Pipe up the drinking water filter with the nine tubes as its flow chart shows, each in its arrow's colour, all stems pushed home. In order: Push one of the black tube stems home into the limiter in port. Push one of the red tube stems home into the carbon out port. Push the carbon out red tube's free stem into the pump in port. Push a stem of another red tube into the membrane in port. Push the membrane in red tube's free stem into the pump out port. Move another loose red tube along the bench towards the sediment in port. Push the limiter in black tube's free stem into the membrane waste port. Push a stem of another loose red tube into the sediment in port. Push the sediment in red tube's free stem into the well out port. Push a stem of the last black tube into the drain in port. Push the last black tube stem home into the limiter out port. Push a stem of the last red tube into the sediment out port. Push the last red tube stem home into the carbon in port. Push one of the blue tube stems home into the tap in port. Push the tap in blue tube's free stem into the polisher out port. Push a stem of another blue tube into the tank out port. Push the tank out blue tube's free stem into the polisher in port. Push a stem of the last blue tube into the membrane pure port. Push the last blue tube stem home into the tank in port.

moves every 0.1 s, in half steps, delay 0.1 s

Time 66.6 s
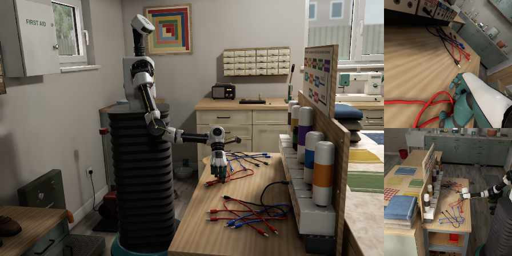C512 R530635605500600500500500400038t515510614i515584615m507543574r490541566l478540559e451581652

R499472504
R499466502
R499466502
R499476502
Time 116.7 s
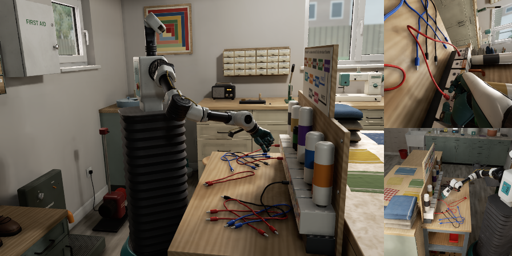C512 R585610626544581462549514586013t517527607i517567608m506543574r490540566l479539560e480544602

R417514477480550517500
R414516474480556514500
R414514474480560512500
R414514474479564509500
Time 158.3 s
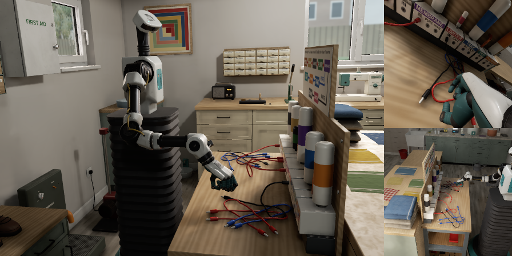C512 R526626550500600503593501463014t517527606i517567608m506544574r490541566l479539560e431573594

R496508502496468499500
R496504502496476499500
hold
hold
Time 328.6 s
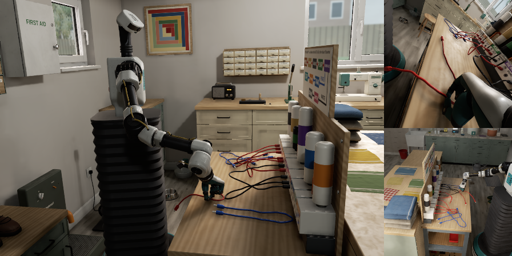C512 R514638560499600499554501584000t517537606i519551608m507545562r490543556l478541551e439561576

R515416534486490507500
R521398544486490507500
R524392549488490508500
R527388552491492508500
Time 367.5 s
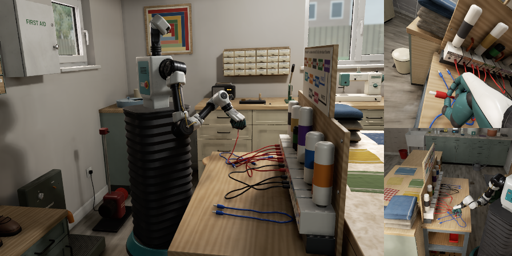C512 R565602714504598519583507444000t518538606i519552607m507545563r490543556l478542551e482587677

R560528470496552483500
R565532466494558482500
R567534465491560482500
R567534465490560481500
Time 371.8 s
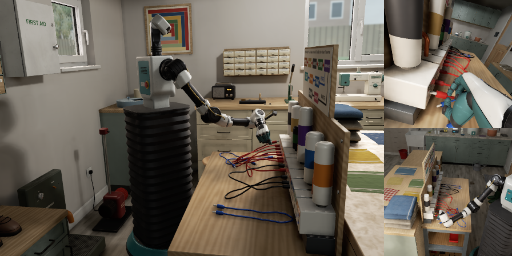C512 R608621694534588468467479408000t518538606i519552607m507545563r490543556l478542551e523577713

hold
hold
R492496501
R483496504
R478496505
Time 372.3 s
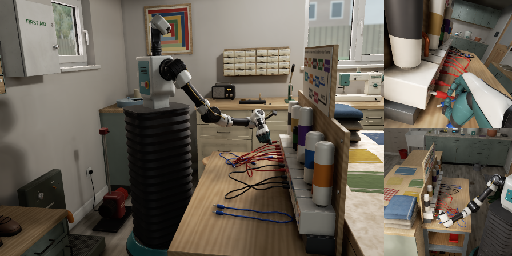C512 R608621694534588468467479408000t518538606i519552607m507545563r490543556l478542551e523577713

R479496506
hold
R492496501
hold
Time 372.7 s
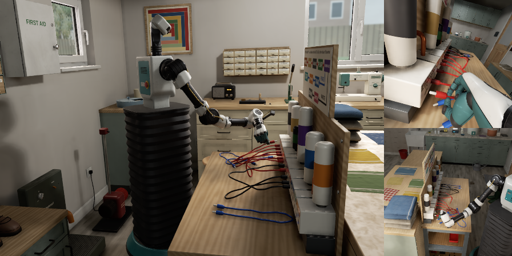C512 R605621695534588468468479408000t518538606i519552607m507545563r490543556l478542551e520579712

hold
hold
R503496500
R507496498498498499500
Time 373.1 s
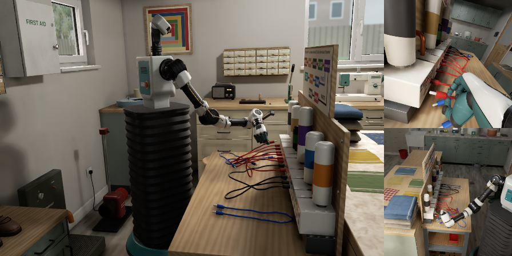C512 R605621695534588468468479408000t518538606i519552607m507545563r490543556l478542551e520579712

R513496498
R511496496
R511496499501498498500
R510496498
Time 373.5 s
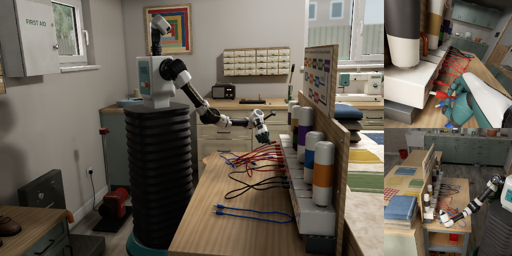C512 R607621694535588468468479408000t518538606i519552607m507545563r490543556l478542551e521578713

R506496500
hold
hold
R502494501500500500500
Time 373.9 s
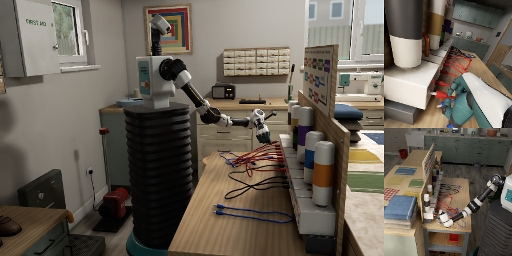C512 R608621694535588469469479407000t518538606i519552607m507545563r490543556l478542551e522578713

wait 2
R503496500
R506494500
R511494499500498500500
R516492500500496500500
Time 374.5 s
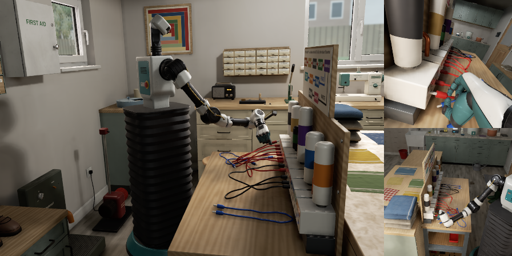C512 R609621694535588468469479407000t518538606i519553607m507545563r490543556l478542551e523577713

R520490501
R521492503500498500500
R519492503
R516492500
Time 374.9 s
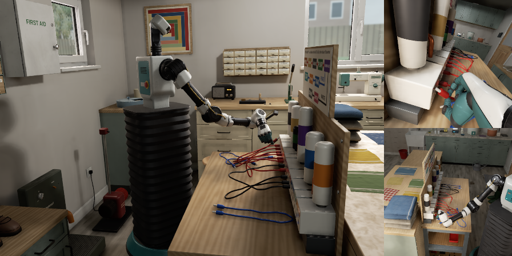C512 R612621694536588469471479407000t518538606i519553607m507545563r490543556l478542551e525576714

R510492501
R507494501
Rt503523484i505477483m500500499
Rt503522485i505478484
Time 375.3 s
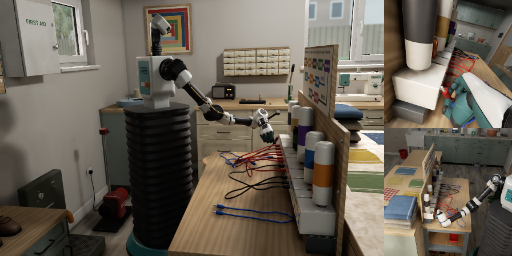C512 R614621694536588469471479407000t518538605i519553607m507545563r490543556l478542551e527574715

R488498498t503522486i505479485
R477500496t502519488i504481487r500500499
R477500496t502515491i503484490m500501499r500501499l500501499
Rt501513493i503487492
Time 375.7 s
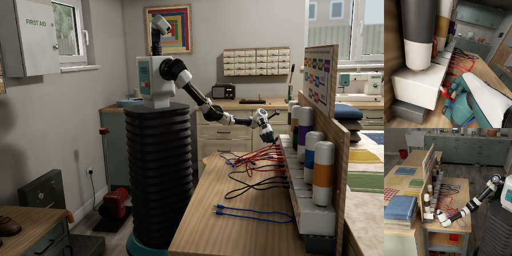C512 R613621694536588469471479407000t518537606i519553608m507545562r490543556l478542551e526575714

Ri503486492m499500500
Rt502515492i503486491l500500501
Rr500499500
R493496502t502516491i504485490m500500501
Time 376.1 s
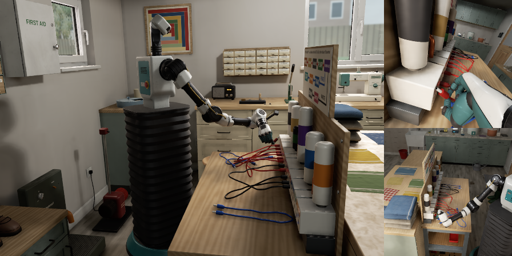C512 R612621694535588469471479407000t518537606i519552608m506545562r490544555l478543550e525576713

R480496504500502500500t502517490i504484489
R468498507500504500500
R462498507t502518489i504483488
R464496506
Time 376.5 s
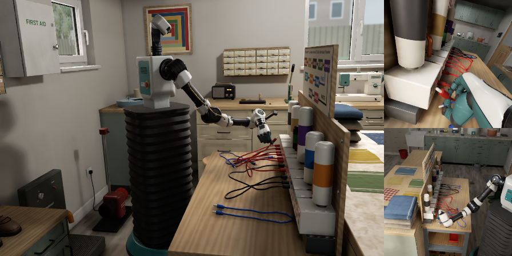C512 R609621694535588469470479407000t518537606i519552608m506545562r490543555l478542551e523577713

R466496506498502499500t502519489
R474496506t502519488i504482487
R483496504
Rt502520487i504481486
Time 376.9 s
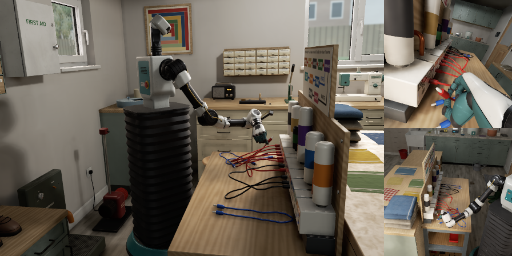C512 R603621695535588468469479407000t518537606i519552608m506545562r490543555l478542551e518581711

hold
Rt503521487
Rt503522486i505480485
R503504497505502507500
R505514494507506516500t503522485i505479484
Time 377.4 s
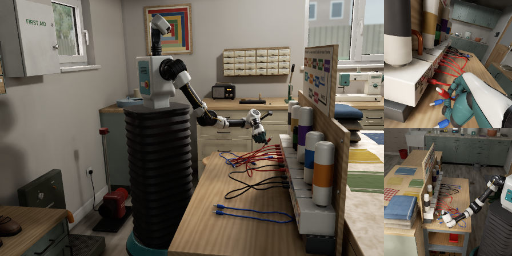C512 R602621695535588468469479407000t518537606i519552607m506545562r490543555l478542551e517581711

R512522489509510523500t503523485
R515526489509510526500t503523484i505478483
R518524489509510523500t503524484
R516518490509508518500t504526481i506476480
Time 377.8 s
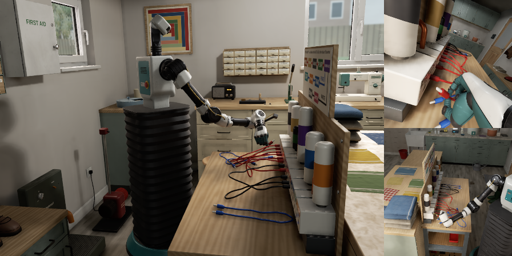C512 R604625694522593471467479408000t518537606i519552607m506545562r490543555l478542551e525576714

R511508493505506510500i506475479
hold
Rt504526481
R500496500500498500500i506475480
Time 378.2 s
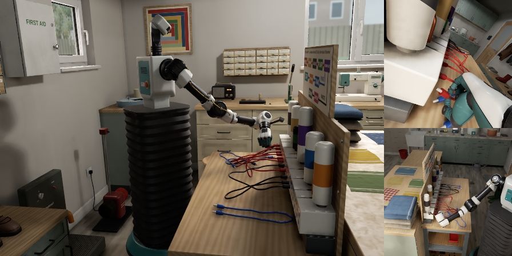C512 R606629693512596474464480409000t518538605i519553607m506545562r490543555l478542551e532569717

R500496500
hold
hold
R503494500
R507494498
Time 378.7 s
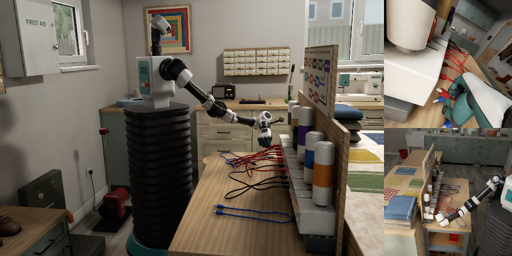C512 R606629692512596474465480409000t518538605i519553607m506545562r490543555l478542551e532569717

R511494499
R514494499500498500500
R514494499
R513492498
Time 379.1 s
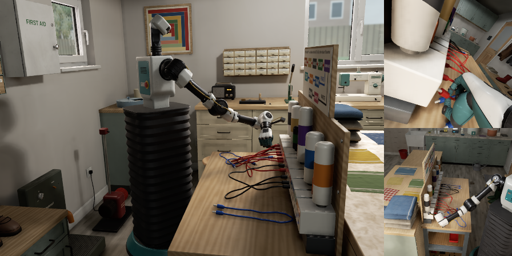C512 R608629692512596474465480409000t518538605i519553607m506545562r490543555l478542551e534567718

R509486502
R503480505
R503476508
R501476508
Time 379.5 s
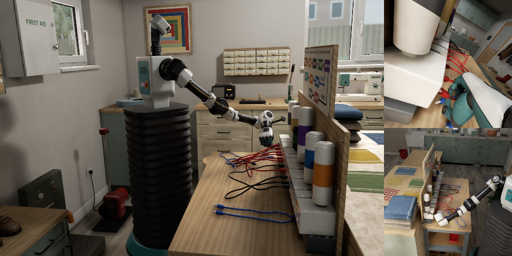C512 R609627692513596474464480409000t518538605i519553607m506545562r490543555l478542551e535566718

R499476507
R496476507
R496476507
R496480507
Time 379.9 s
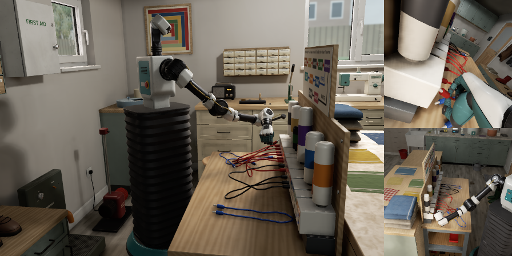C512 R609623694512596474465480408000t518538605i519553607m506545562r490543555l478542551e534567717

R496486505
hold
hold
hold
hold
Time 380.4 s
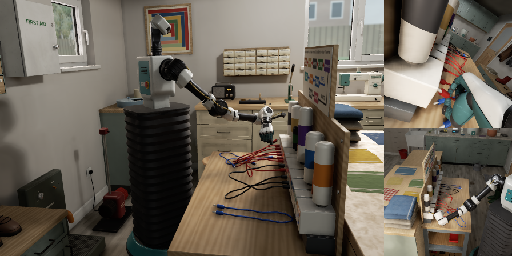C512 R609622694512596474465480408000t518538605i519553607m506545562r490543555l478542551e533568717

hold
R497494500
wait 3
R486496501
R476496503
R472496505
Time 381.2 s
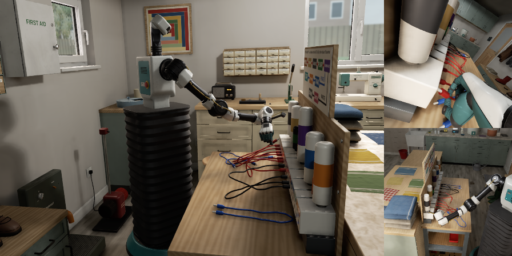C512 R609622694512596474465480408000t518538605i519553607m506545562r490543555l478542551e533568717

R478494505
R486496504
hold
hold
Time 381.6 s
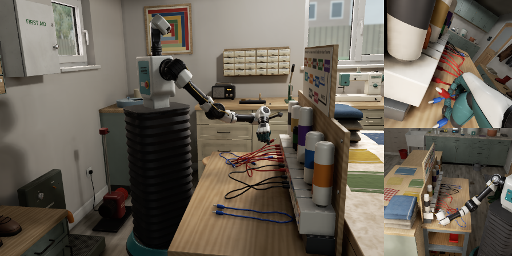C512 R605622695512596474465480408000t518538605i519553607m506545562r490543555l478542551e529572715

hold
R497494500
hold
hold
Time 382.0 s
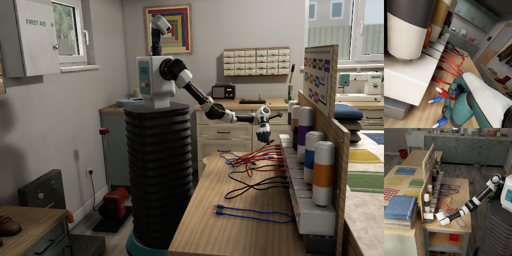C512 R605622695512596474465480408000t518538605i519553607m506545562r490543555l478542551e529572715

R498512493
R503528487
R509534484500502500500
R514526486
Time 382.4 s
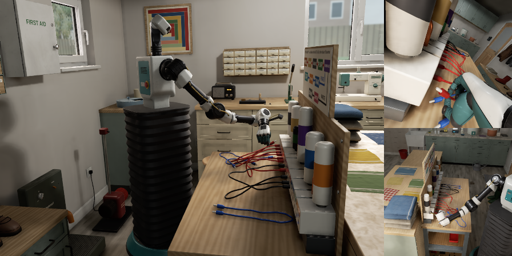C512 R605625694512596474465480408000t518538605i519553607m506545562r490543555l478542551e530572715

R513514490
R511504496
R511496499
R511494499
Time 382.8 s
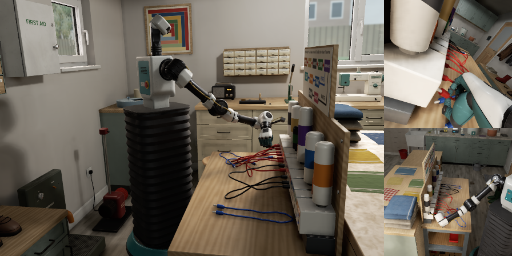C512 R608628692512596474464479409000t518538605i519553607m506545562r490543555l478542551e534567718

R507488501
R503482503
R500478506
R499476507
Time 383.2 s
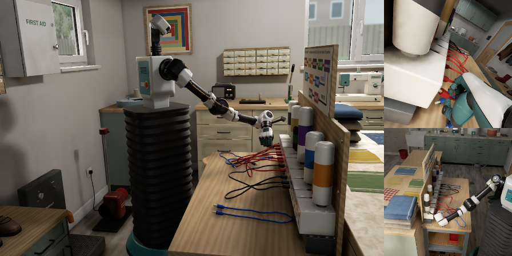C512 R608627692512596474464480409000t518538605i519553607m506545562r490543555l478542551e535566718

R498478509
R496476507
R496478507
R496478507
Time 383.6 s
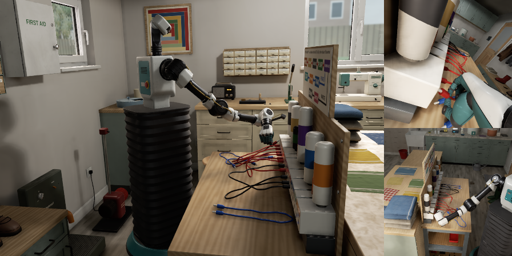C512 R609624694512596474465480409000t518538605i519553607m506545562r490543555l478542551e534567717

hold
hold
R497496500
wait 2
R487494502
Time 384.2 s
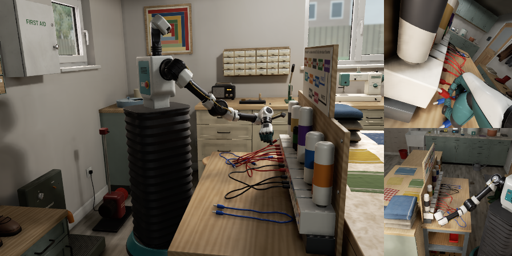C512 R609622694512596474465480409000t518538605i519553607m506545562r490543555l478542551e533568717

R476494503
R472496505
R478496505
R486496504
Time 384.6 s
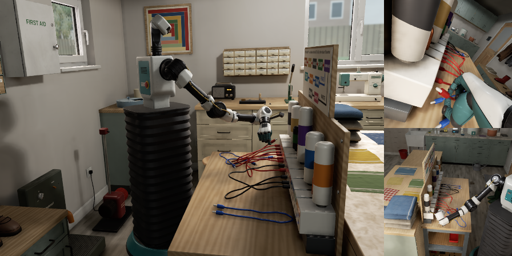C512 R606622695512596474465480409000t518538605i519553607m506545562r490543555l478542551e530571716

hold
hold
hold
R501512493
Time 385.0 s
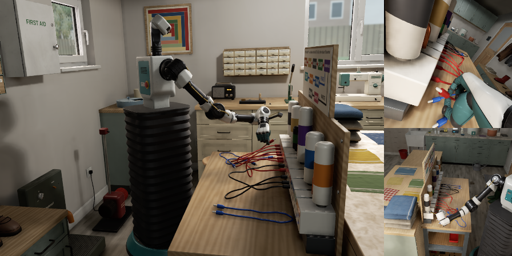C512 R604622695512596474465480409000t518538605i519553607m506545562r490543555l478542551e529572715

R503528487
R509534484
R514526486
R516512490500500497500
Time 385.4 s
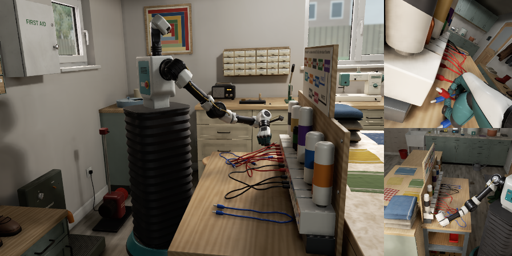C512 R606627693512596474465480409000t518538605i519553607m506545562r490543555l478542551e531570716

R514502496
R513496498
R511494499
R507488501
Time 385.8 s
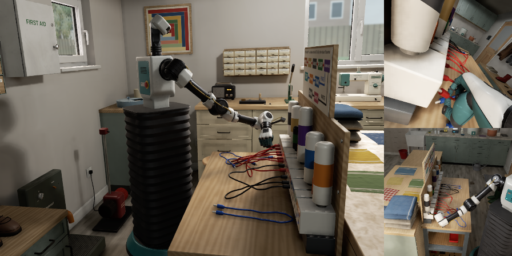C512 R608629692512596474464480409000t518538605i519553607m506545562r490543555l478542551e534566718

R503482505
R502478507
R499476507
R496476507
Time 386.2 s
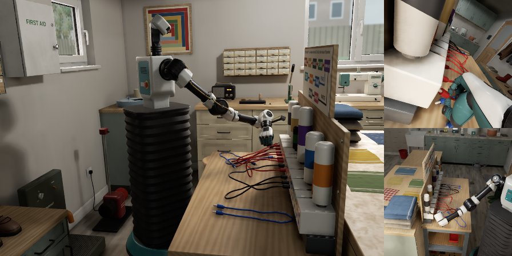C512 R609626693513596474464480409000t518538605i519553607m506545562r490543555l478542551e534566718

R496476507
R496476507
R496480507
R496486505
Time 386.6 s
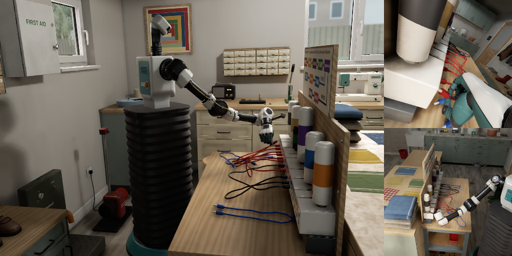C512 R609623694513596474464480409000t518538605i519553607m506545562r490543555l478542551e533568717

hold
hold
hold
R487496502
R478496505
